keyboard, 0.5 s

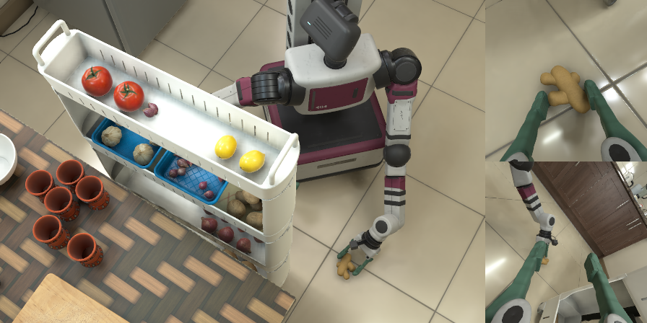R 63 1682 677, 88 18 -44, -27 -56 -78, 68. L 267 1965 518, -52 76 -40, -63 -2 78, 61. Camera 1985, -5 90 42, 100 5 0

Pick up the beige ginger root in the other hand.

L> d20 s2 z7
